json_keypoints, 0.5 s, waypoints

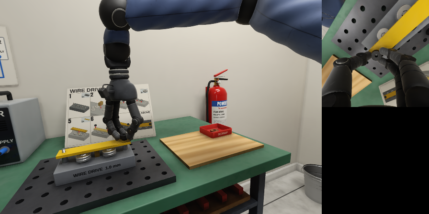R 599 -576 97, 1 1 -100, 94 -34 0, 17, tips 0 -21 176, 15 20 178, -15 18 178. Base. Camera 408 -115 266, 14 -97 -18, -99 -13 -6
{"arm": {"points": [598.2, -577.1, 217.0, 581.4, -570.0, 96.9, 616.6, -582.6, 97.1], "thumb": [0.0, -21.0, 175.7], "index": [15.2, 19.5, 177.7], "middle": [-15.2, 18.4, 177.7]}, "base": [0.0, 0.0, 0.000]}

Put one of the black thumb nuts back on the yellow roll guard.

{"arm": {"points": [599.4, -577.4, 220.2, 571.9, -576.7, 100.2, 627.5, -576.4, 100.3], "thumb": [0.0, -30.9, 176.1], "index": [15.2, 29.1, 178.0], "middle": [-15.2, 29.6, 178.1]}}
